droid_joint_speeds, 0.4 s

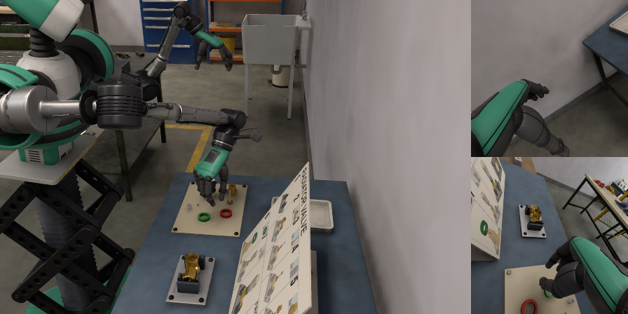R joints 104 9 -119 67 -78 105 0, 513 -125 97, 10 -7 -99, -57 -82 0, 9, tips 15 30 125, 15 63 126, 6 44 75, -10 40 66, -21 39 60. L joints 32 47 25 118 54 -115 5, 420 424 298, 0 0 -100, -100 0 0, 96, tips 15 12 123, 21 -106 124, 4 -106 125, -13 -107 122, -28 -104 102. Torso joints 271. Base. Camera 666 -1027 726, -10 87 -48, 99 11 0

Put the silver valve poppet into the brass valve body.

[0.06, -0.09, 0.03, 0.34, -0.52, -0.25, -0.90, 0.91, 0.000, 0.000, 0.000, 0.000, 0.000, 0.000, 0.000, 0.000, 0.000, 0.000, 0.000, 0.000, 0.000, 0.000, 0.000, 0.00, 0.00, 0.00, 0.00, 0.00, 0.00, 0.00, 0.00, 0.000, 0.000, 0.000, 0.000, 0.000, 0.000, 0.000, 0.000, 0.000, 0.000, 0.000, 0.000, 0.000, 0.000, 0.000, 0.001, 0.000, 0.000, 0.000]
